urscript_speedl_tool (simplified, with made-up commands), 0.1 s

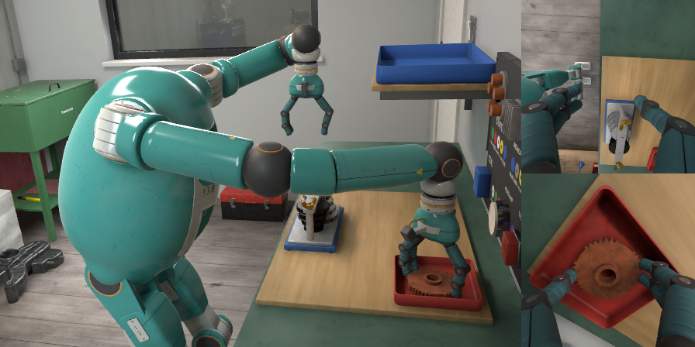R 295 541 865, -1 100 2, -57 -2 82, 86, tips 0 -53 145, 12 50 146, -12 50 146. L 102 368 1350, -2 100 1, 97 2 -23, 75, tips 0 47 145, 12 -46 147, -12 -46 147. Base. Camera 573, -2 34 94, 100 6 0

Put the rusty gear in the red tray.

right: speedl(in_tool([-0.002, 0.000, -0.004, 0.00, 0.00, 0.00]), a=5)
right: rq_move(107)
right: set_thumb([0.000, -0.141, 0.010])
right: set_index([0.000, 0.111, 0.005])
right: set_middle([0.000, 0.106, 0.005])
left: speedl(in_tool([0.000, 0.000, 0.000, 0.00, 0.00, 0.00]), a=5)
left: rq_move(103)
left: set_thumb([0.000, 0.000, 0.000])
left: set_index([0.000, 0.000, 0.000])
left: set_middle([0.000, 0.000, 0.000])
set_base([0.000, 0.000, 0.00])
